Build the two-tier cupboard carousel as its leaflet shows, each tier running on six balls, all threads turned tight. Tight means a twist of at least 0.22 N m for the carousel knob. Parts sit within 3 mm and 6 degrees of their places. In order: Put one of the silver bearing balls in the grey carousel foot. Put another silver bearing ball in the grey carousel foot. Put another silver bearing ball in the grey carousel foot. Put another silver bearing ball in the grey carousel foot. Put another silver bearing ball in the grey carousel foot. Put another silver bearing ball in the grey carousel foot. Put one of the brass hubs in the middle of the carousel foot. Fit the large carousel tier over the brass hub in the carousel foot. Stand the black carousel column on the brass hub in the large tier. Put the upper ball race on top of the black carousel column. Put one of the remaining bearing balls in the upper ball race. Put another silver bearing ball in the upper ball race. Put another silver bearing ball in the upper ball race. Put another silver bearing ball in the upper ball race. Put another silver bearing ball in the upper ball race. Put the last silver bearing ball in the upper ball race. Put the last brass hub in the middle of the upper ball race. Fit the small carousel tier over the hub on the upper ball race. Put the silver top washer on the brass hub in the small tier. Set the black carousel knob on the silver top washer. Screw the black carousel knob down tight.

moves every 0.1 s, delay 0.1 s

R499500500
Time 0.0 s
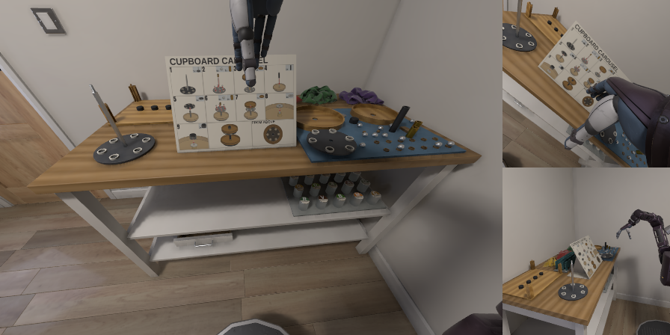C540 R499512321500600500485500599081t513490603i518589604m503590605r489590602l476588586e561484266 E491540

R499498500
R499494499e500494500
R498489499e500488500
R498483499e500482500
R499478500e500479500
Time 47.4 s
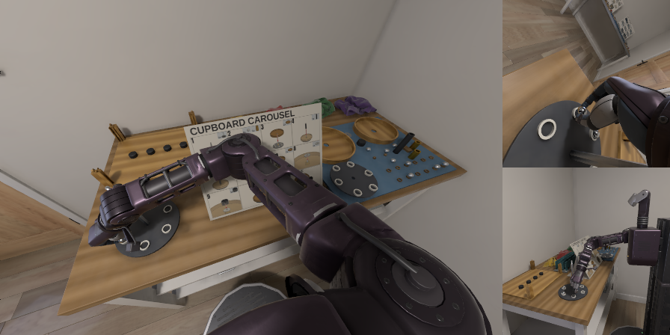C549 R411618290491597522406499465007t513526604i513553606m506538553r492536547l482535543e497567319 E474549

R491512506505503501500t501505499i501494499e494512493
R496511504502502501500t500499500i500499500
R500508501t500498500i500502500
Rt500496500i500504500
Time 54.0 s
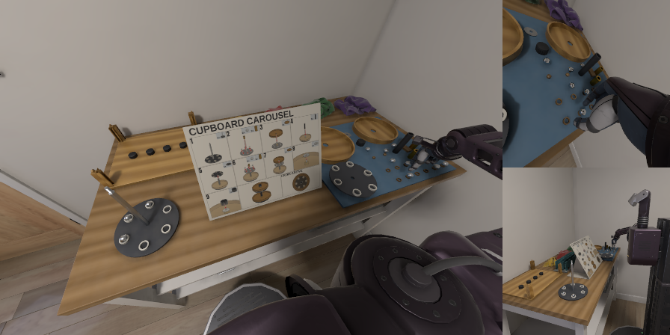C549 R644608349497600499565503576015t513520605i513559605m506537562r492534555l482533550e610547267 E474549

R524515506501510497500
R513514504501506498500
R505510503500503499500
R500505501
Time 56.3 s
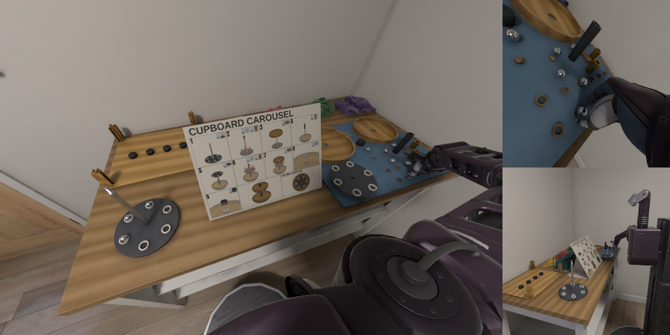C549 R653624352500600500574500567009t513525605i513555605m506537562r492534555l482533550e607552281 E474549

Ri500496500
Rt500505498i500497499
Rt501510497i501493498m500500498r500500498l500500498
Rt501513496i502491497m500500497
Rr500500497l501500498
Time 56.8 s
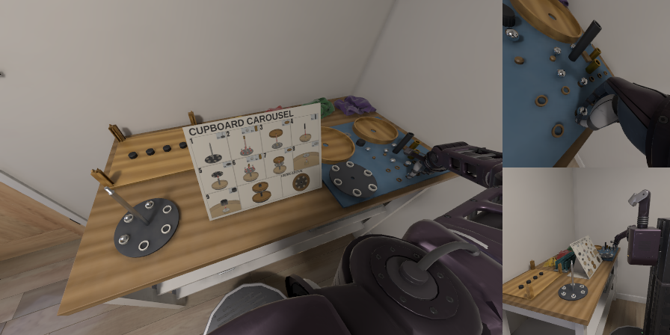C549 R653624352500600500574500567007t513526605i513554605m506537562r492534555l482533550e606552281 E474549

R496494499500499500500i501490497m500500497l501500498
R491485498500497501500m500500497r500500498
R479478497498493502500r500500498l500500498
R464475495497488504500e508494475
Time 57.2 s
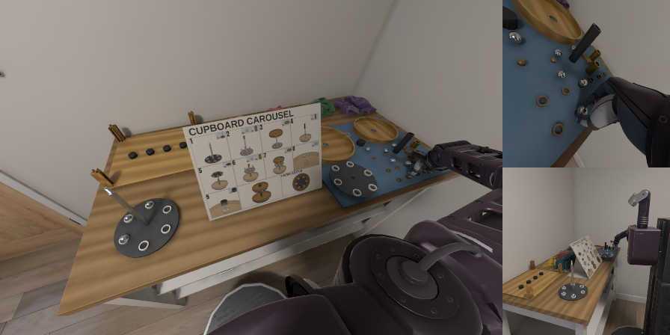C549 R651620351500600500572501569006t513527604i513554605m506537557r492534552l483533547e608550277 E474549

R452477494496483506500m500500497r500500498l500500498
R447480493496481507500
R444484493496480507500r500500498l500501498
R443486492496480507500m500501498r500501498
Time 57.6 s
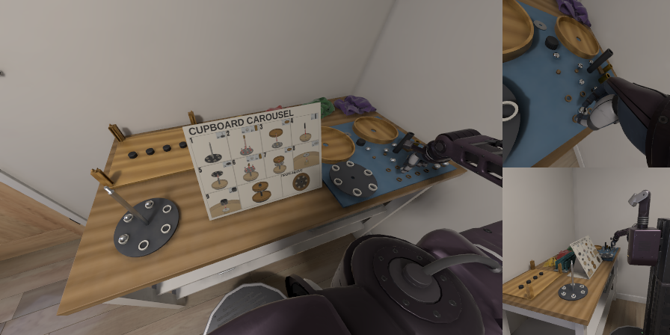C549 R636612349494600494558508581006t513527604i513554605m506537555r492534550l482533545e610547269 E474549

R443486492496480507500
R443487492496480507500
R443488492497480507500
R442488491497481507500r499501499l500501499e501503495
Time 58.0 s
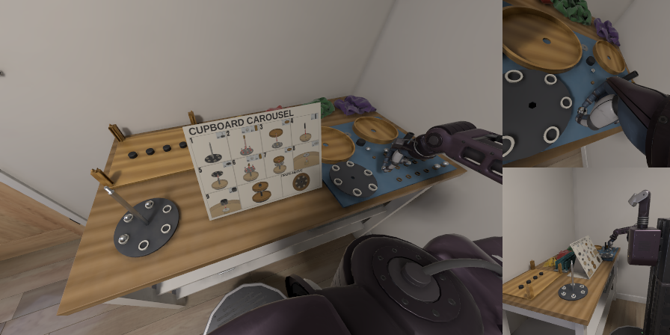C549 R614606346489599487532516593007t513527604i513554605m506538553r492534548l482534544e611545263 E474549

R441487490497480507500
R442487490497480507500
R441487490498480507500
R440487490498480507500
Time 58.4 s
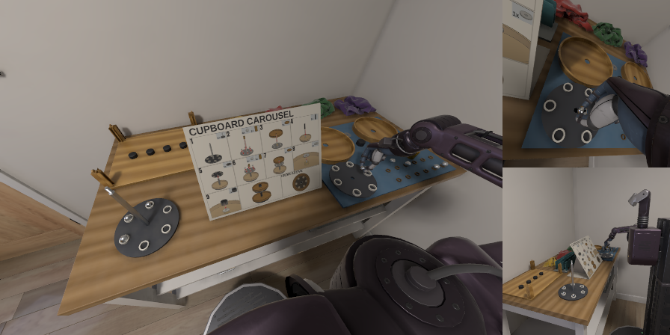C549 R591602342485597480505521598007t513527604i513554605m506538553r491535547l482535543e611546262 E474549

R439487489498480507500
R439488488498480507500e498506515
R440488488498480507500
R440488488498480507500
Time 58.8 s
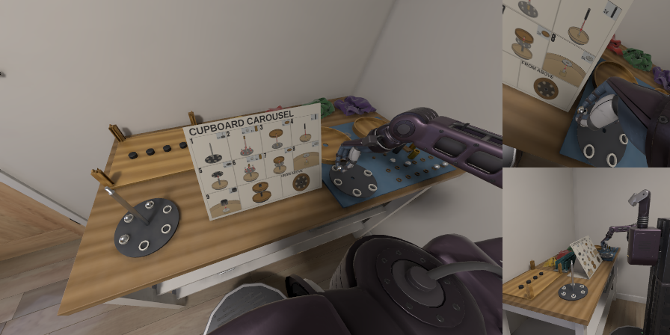C549 R568597337483595474477522595007t513527604i513554605m506538553r491535547l482535543e611546266 E474549

R440488487498480506500
R440488487499480506500t500510497r500501499
R440489486499480506500
R441490486499481506500
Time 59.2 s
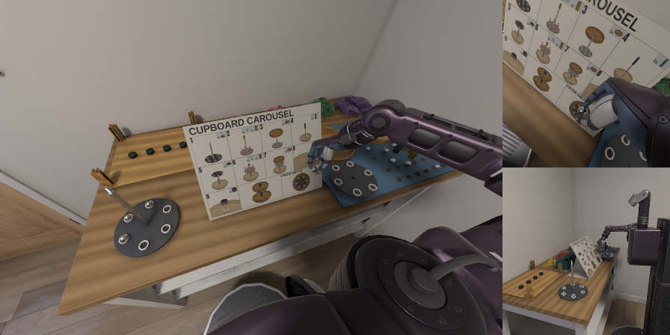C549 R545592332484593467450521584007t513527604i513554605m506538553r491535547l482535543e608548276 E474549

R440491485499481506500
R440491484500482506500
R440492483500482506500
R441494482501482505500
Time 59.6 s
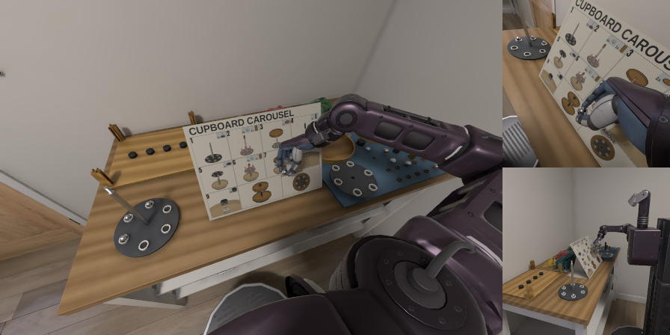C549 R522588325486592463429517568007t512527604i513554605m506538553r491536547l482535543e602550292 E474549

R441496481501483505500e467504542
R441497480502483505500e463503541
R442499479502484504500e459503539
R443503478503484503500e454506537
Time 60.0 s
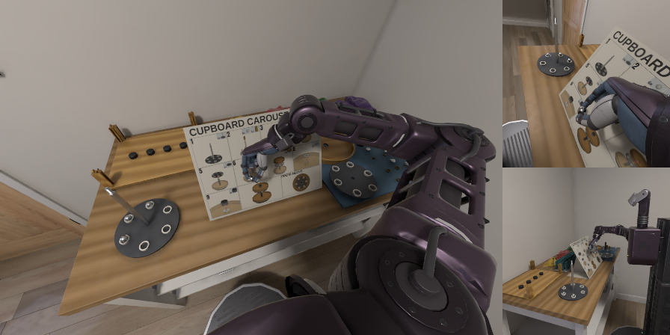C549 R496586317490592461412510546007t512527604i513554605m506538553r491536547l482535543e584553313 E474549

R443506477504485503500e448506534
R444510475506486503500e446508529
R446513474507487502500e444506525
R448517472508488501500e440509520
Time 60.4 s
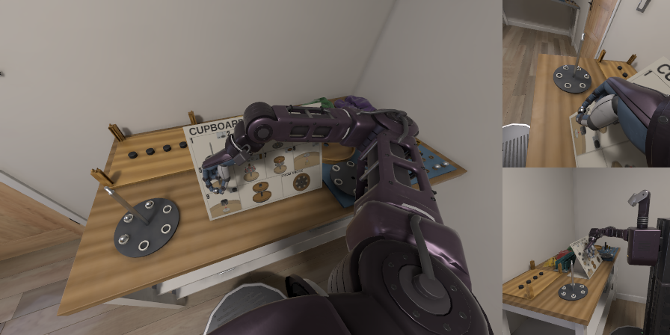C549 R476589309495593464405506529007t512527604i513554605m506538553r491536547l482535543e568555323 E474549

R449522472510488500500e439511516
R451524472511489500500e439512510
R453528473512489500500e441513505
R456529475511488501500e444514499
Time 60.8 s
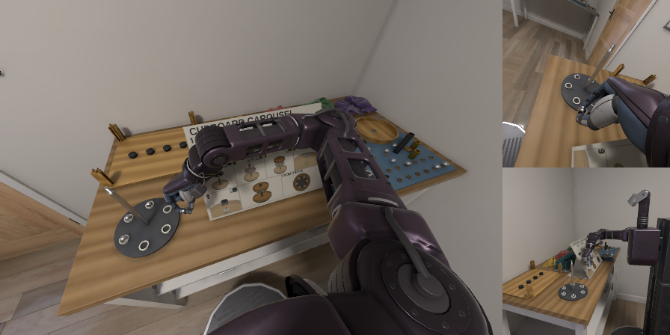C549 R454598297500597478401503511007t512527604i513554605m506538553r491536547l482535543e536559330 E474549

R459528479511487501500
R461526483510486501500
R464524487508486502500
R467521491507485502500
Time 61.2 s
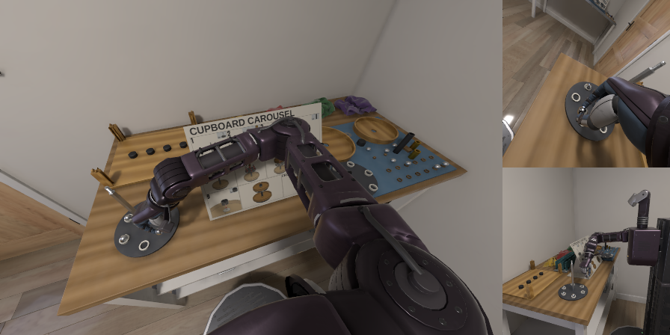C549 R440607290502599490400502495007t512527604i513554605m506538553r491536547l482535543e521563328 E474549

R470519494506486503500
R475518497504487502500
R481518499503489502500
R487517500502492502500
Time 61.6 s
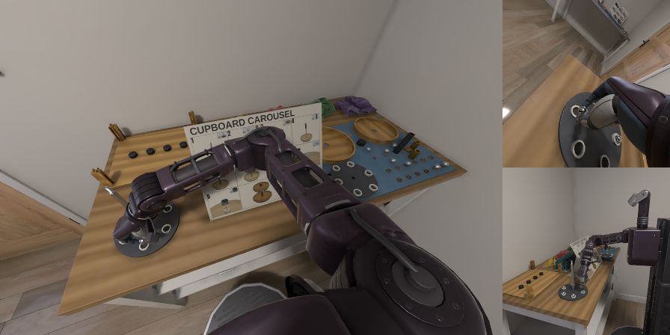C549 R428615288501600498403500476007t512527604i513554605m506538553r491536547l482535543e509567325 E474549

R492515500501496501500t501505499i501495499
R497513500t500499500i500499500
R499508499t500498500i500502500
R500504499t500496500i500504500
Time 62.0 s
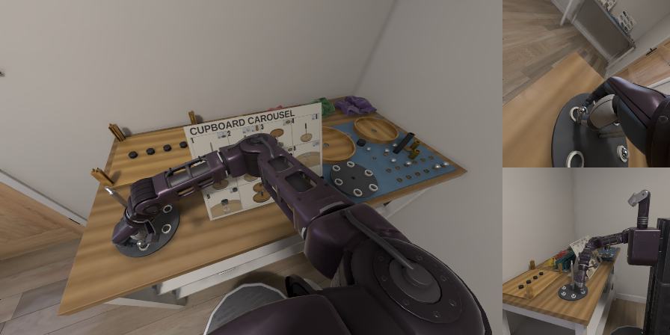C549 R424622288500600499405500468008t512525605i513554605m506538553r491536547l482535543e506571322 E474549

Rt500497500i500504500
hold
Rt500498500i500501500m500499502r500500501l500500501
Rt500498500m500499505r500499503l500499503
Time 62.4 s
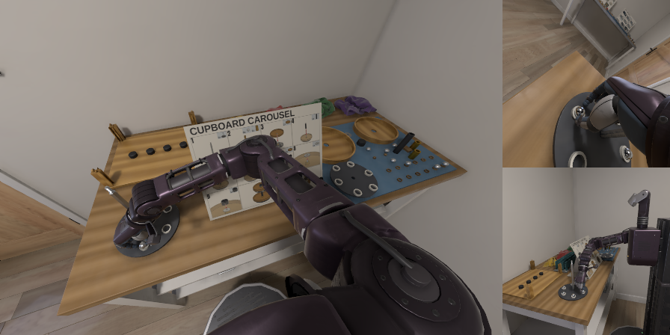C549 R424623288500600499405500468013t512522604i513558605m506538553r491536547l482535543e506571322 E474549

Rr500498506
R501500499m499500505r500499504l501498504
R502500498t501499500m499500505l500500503
Rm500500502r500500502
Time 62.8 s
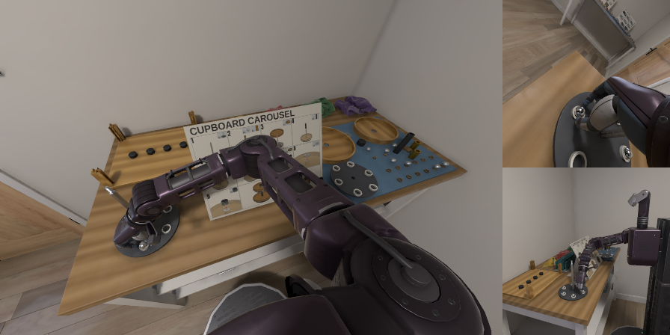C549 R424623288500600499405500468014t512521604i513558605m506537558r492534551l482534546e506571322 E474549

Rm500500502l500500501
Rm500500502l500500501
Rm500500502r500500502
R500498499l500500501
R503489500
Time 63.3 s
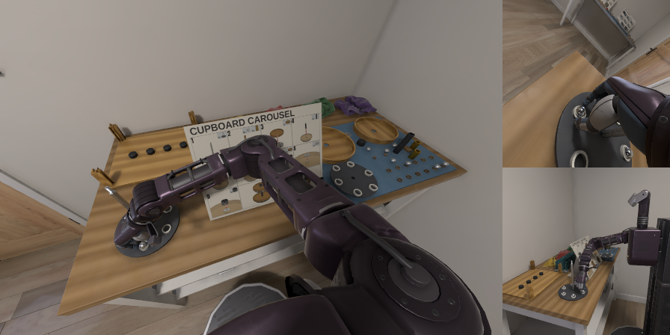C549 R424623288500600499405500468015t513520604i513559605m505536562r492534554l482534549e507571322 E474549

R508478501500501500500r500500501e508484507
R521470503498504500500
R534466505497506499500
R545467510495508499500
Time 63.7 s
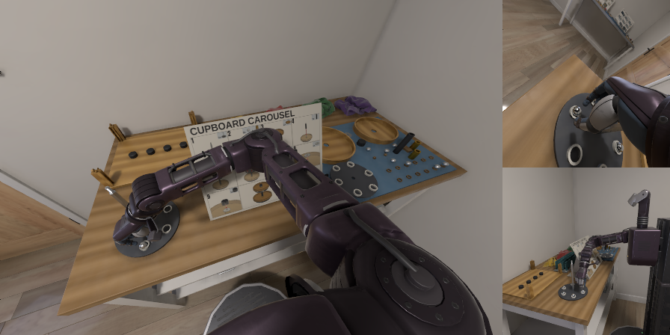C549 R428616288500600499404499470015t513520604i513558605m505537562r492534555l481534549e511566325 E474549

R549470514494508500500
R550473517492508502500
R550474520490508503500
R551476523489508504500e571491496
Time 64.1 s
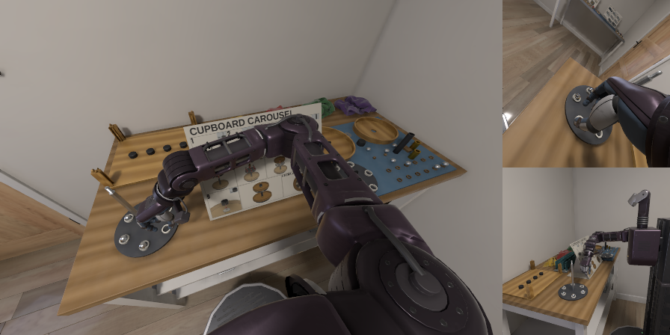C549 R446604293498600491402496481015t513520604i513558605m505537562r492534555l481534549e531561330 E474549

R551479526489508505500e573491489
R551481527490509505500
R551484527491510505500
R552487526492511504500
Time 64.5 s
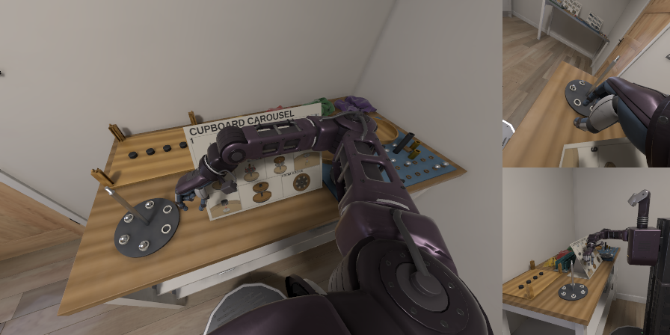C549 R469594305488596476401487496015t513520604i513558605m505537562r492534555l481534549e566558324 E474549

R553490525493513503500
R554493524494514502500
R555496522496515501500
R555498521498515500500
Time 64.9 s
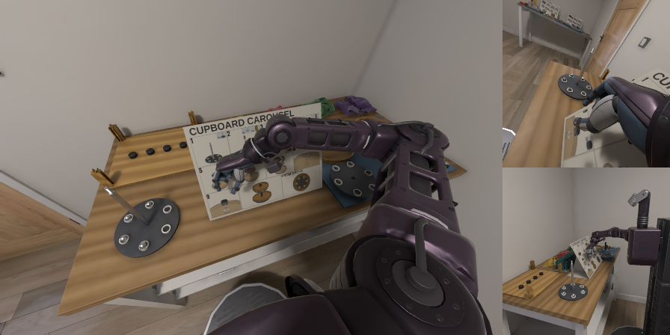C549 R490590315479593471403483515015t513520604i513558605m505537562r492534555l481534549e589555308 E474549

R556500519499516499500
R556502518500517498500
R556503516501518497500
R556504516501518497500e525488452
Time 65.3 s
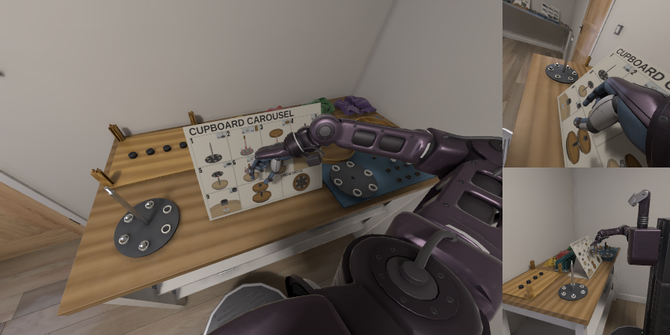C549 R510590322474593474408483534015t513520604i513558605m505537562r492534555l481534549e600552294 E474549

R556505516501518497500e519491455
R557506515501519497500e515492456
R556506514501519496500e511493461
R556506514501519496500
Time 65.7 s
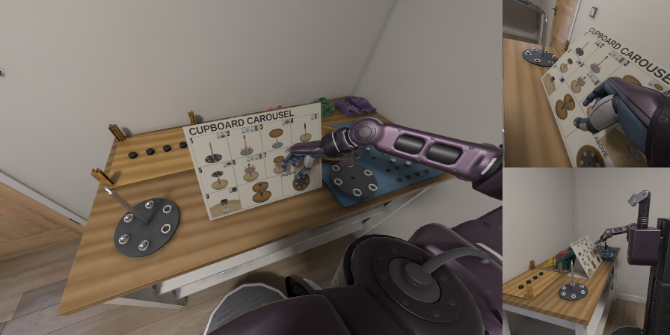C549 R533592329471594483419485557015t513520604i513558605m505537562r492534555l481534549e609547276 E474549

R556506515501519496500
R556506515501519496500
R555506514500520496500
R555506514500520495500
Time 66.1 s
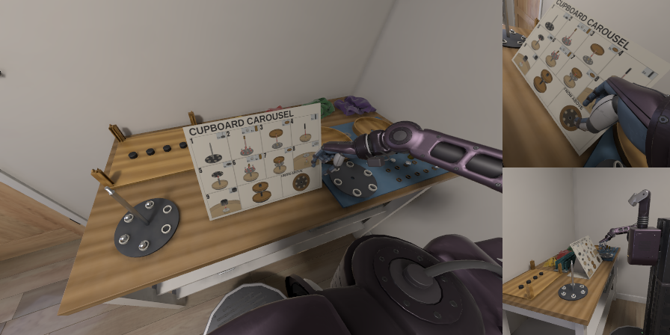C549 R559595336473596493439488578015t513520604i513558605m505537562r492534555l481534549e611544261 E474549

R555506514500519495500
R556506515500519495500
R555506515499520495500
R555505516499520494500
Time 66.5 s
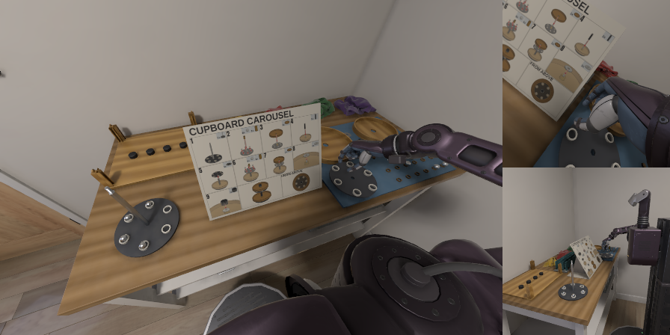C549 R581598342477597499461492592015t513520604i513558605m505537562r492534555l481534549e611543257 E474549

R554504516498520494500
R554504516498520494500
R554505517498519494500
R553505517498519493500
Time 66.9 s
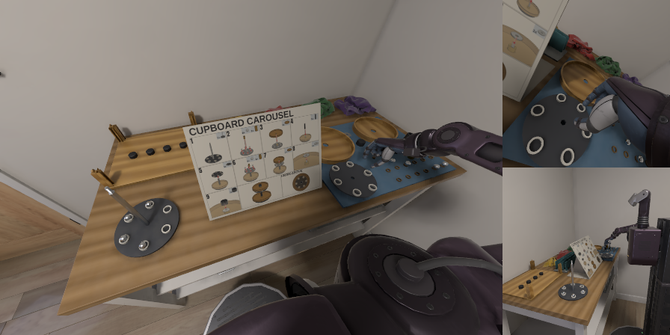C549 R602600347483599501484496599015t513520604i513558605m505537562r492534555l481534549e611541259 E474549

R553506517498519492500
R551508517498519492500
R549511517498518492500
R540515514498515493500
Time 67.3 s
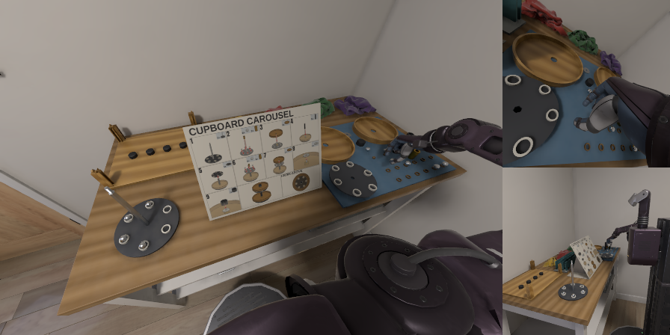C549 R624602353493600502510499599015t513520604i513558605m505537562r492534555l481534549e610541267 E474549

R528517510499511494500
R513512506
R503505503500502498500
hold
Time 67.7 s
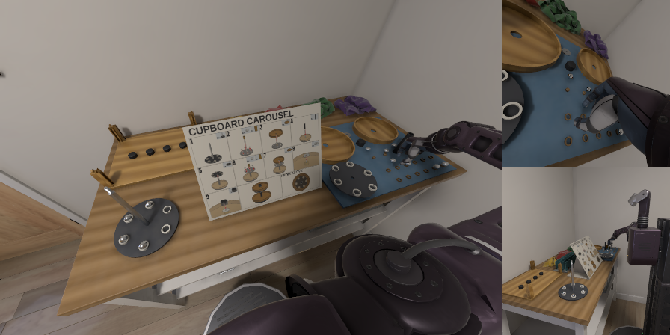C549 R637608357500600500526500597015t513520604i513558605m505537562r492534555l481534549e608544275 E474549

hold
hold
hold
hold
R496499501
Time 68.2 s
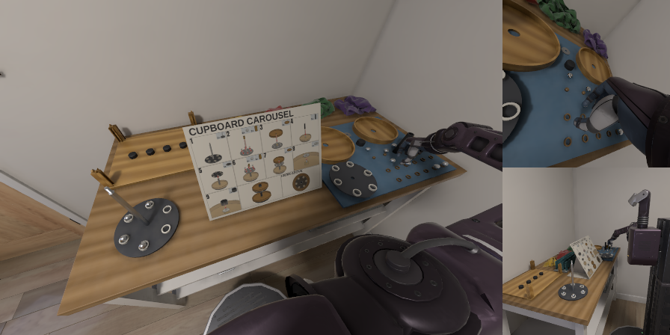C549 R637608358500600500526500597015t513520604i513558605m505537562r492534555l481534549e608544276 E474549

hold
hold
hold
R499500499 B498498501
B492490506
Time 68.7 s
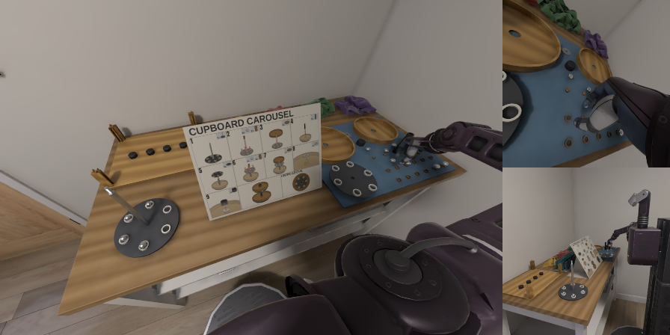C549 R636608358500600500526500597015t513520604i513558605m505537562r492534555l481534549e608544276 E474549

B483479512
B474468518
B467459522
B464455524
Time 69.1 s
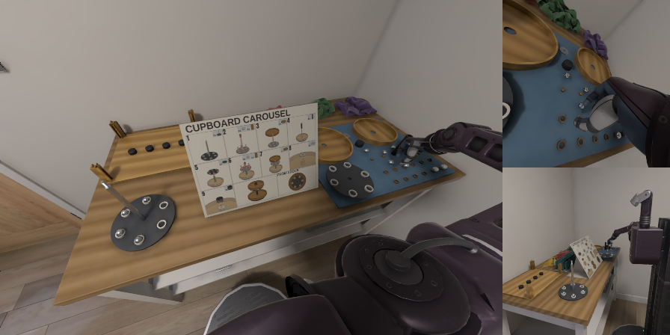C549 R637608358501600500526500597015t513520604i513558605m505537562r492534555l481534549e612545276 E474549

B463454525
B466457524
B471462521
B478471516
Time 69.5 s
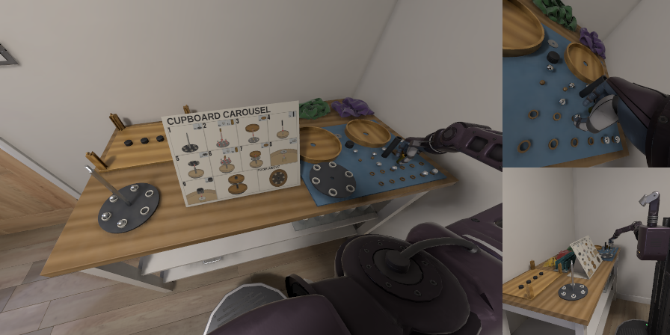C549 R636609358500600500526500597015t513520604i513558605m505537562r492534555l481534549e608544276 E474549

B486483510
hold
hold
hold
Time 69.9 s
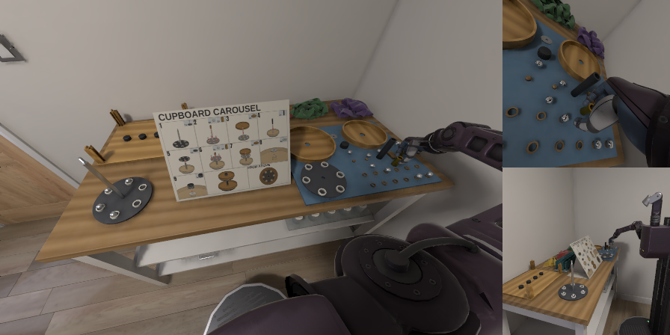C549 R636608358500600500526500597015t513520604i513558605m505537562r492534555l481534549e607544276 E474549

hold
hold
R500500500
hold
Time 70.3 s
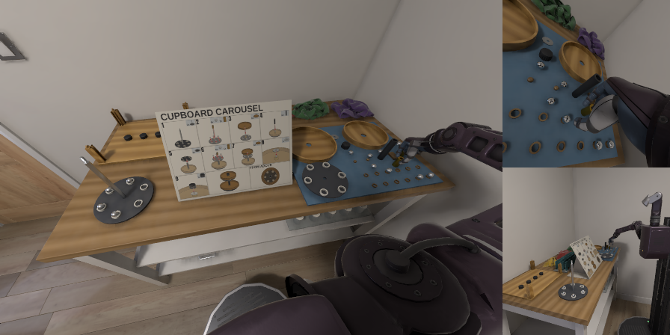C549 R637608358500600500526500597015t513520604i513558605m505537562r492534555l481534549e608544276 E474549

hold
hold
hold
R498507500
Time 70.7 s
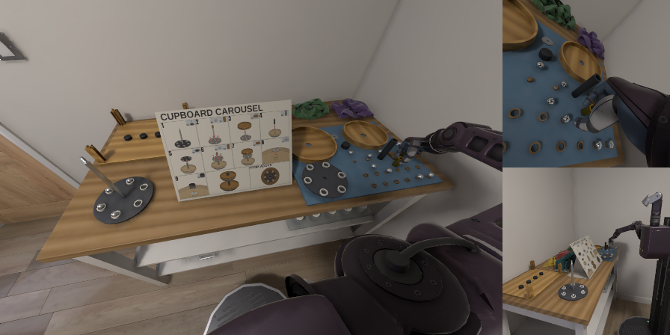C549 R637608358500600500526500597015t513520604i513558605m505537562r492534555l481534549e608544276 E474549

R498514499
R498516499500501500500
R499513499
R499508500
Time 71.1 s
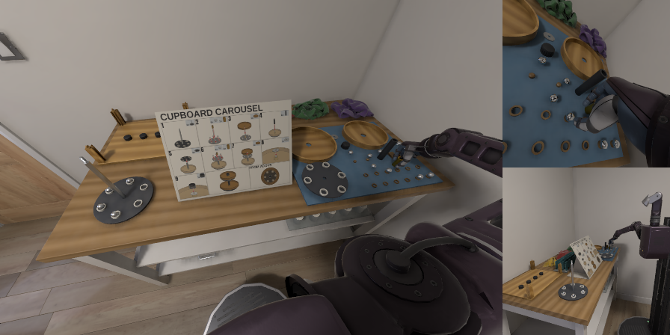C549 R636613358500600500527500596015t513520604i513558605m505537562r492534555l481534549e608546277 E474549

R498504500
hold
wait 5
R499499499
hold
